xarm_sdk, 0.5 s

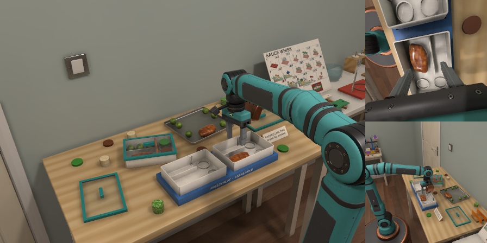R 507 -92 107, -12 3 -99, 99 4 -12, 64. Base. Camera -297 609 812, 74 -43 -51, -52 -85 -4
arm.set_servo_cartesian([507.1, -91.9, 107.3, -173.4, -1.9, 91.9])
arm.set_gripper_position(498)
base.move(0.0, 0.0, 0.0)

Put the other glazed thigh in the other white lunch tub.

arm.set_servo_cartesian([663.8, -111.7, 93.0, -175.5, -0.6, 99.4])
base.move(-0.1, 0.2, 0.0)
